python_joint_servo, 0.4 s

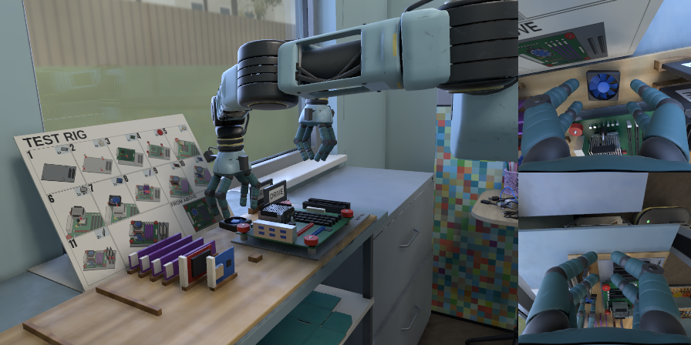R joints 99 50 -103 95 -80 77 45, 506 -206 135, 0 13 -99, -100 2 0, 17, tips 19 -17 131, 19 16 132, -19 17 131, -19 -17 131. L joints 87 8 -104 52 -84 77 -56, 578 57 57, 0 0 -100, -18 -98 0, 68, tips 18 42 131, 19 -42 131, -19 -41 130, -19 42 131. Torso joints 678. Base. Camera -5 783 342, 56 -80 -22, -82 -56 -5
right.servo_j([1.722, 0.866, -1.802, 1.663, -1.388, 1.351, 0.788])
right.gripper.move(0.017)
right.move_thumb(0.019, -0.017, 0.131)
right.move_index(0.019, 0.016, 0.132)
right.move_middle(-0.019, 0.017, 0.131)
right.move_ring(-0.019, -0.017, 0.131)
left.servo_j([1.515, 0.134, -1.809, 0.915, -1.464, 1.345, -0.974])
left.gripper.move(0.068)
left.move_thumb(0.018, 0.042, 0.131)
left.move_index(0.019, -0.042, 0.131)
left.move_middle(-0.019, -0.041, 0.130)
left.move_ring(-0.019, 0.042, 0.131)
torso.move(0.678)
base.move(0.000, 0.000, 0.000)

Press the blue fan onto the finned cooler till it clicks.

right.servo_j([1.723, 0.864, -1.802, 1.663, -1.388, 1.351, 0.790])
right.move_thumb(0.018, -0.016, 0.131)
right.move_index(0.019, 0.016, 0.131)
right.move_middle(-0.019, 0.018, 0.131)
left.servo_j([1.504, 0.134, -1.813, 0.914, -1.469, 1.334, -0.974])
left.gripper.move(0.069)
left.move_thumb(0.018, 0.043, 0.131)
left.move_index(0.019, -0.043, 0.131)
left.move_middle(-0.019, -0.042, 0.130)
